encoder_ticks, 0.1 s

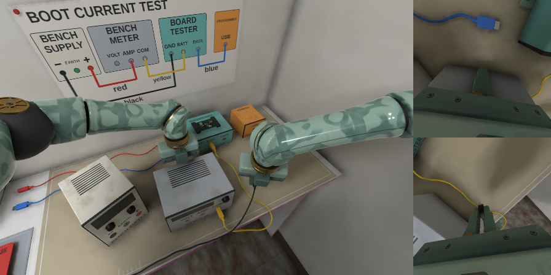R joints 100 39 -118 119 91 -81 124, 424 -174 893, 16 -5 -99, -26 -97 1, 11. L joints 93 8 -114 69 -101 80 -129, 505 41 859, -12 -2 -99, 27 -96 -1, 0. Torso joints 340. Base. Head -5 46. Camera 148 -7 1377, 69 -6 -72, -9 -100 0
3182,2492,709,3401,3089,1126,3457,11,3101,2142,749,2833,904,2960,576,0,340,0,0,2048,1990,2570

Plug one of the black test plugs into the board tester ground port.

3183,2494,709,3404,3087,1126,3459,0,3097,2141,752,2836,915,2967,570,0,340,0,0,2048,1989,2571
